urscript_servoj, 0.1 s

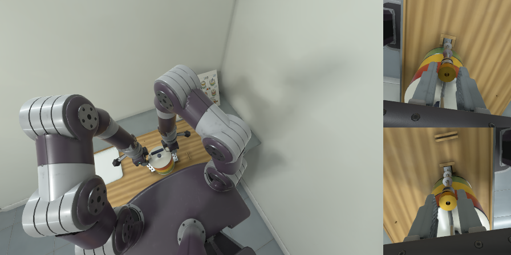R joints -25 15 37 116 1 12 -65, 315 -70 199, 0 1 -100, -100 3 0, 31. L joints -20 22 26 124 3 9 -74, 319 96 199, 0 -1 -100, 100 -2 0, 31. Torso joints 833. Base. Camera 4 -31 895, 47 -24 -85, -45 -89 0
servoj([-0.4349, 0.2612, 0.6473, 2.0207, 0.0194, 0.2057, -1.1296]) # right
rq_move(171) # right
servoj([-0.3409, 0.3802, 0.4474, 2.1641, 0.0446, 0.1497, -1.2933]) # left
rq_move(172) # left
set_torso([0.833])
set_base([0.000, 0.000, 0.0000])

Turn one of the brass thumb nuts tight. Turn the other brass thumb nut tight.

servoj([-0.4370, 0.2575, 0.6495, 2.0249, -0.0003, 0.1992, -1.5820]) # right
rq_move(147) # right
servoj([-0.3472, 0.3893, 0.4335, 2.1690, -0.0097, 0.1526, -0.7602]) # left
set_base([0.000, 0.000, 0.0005])
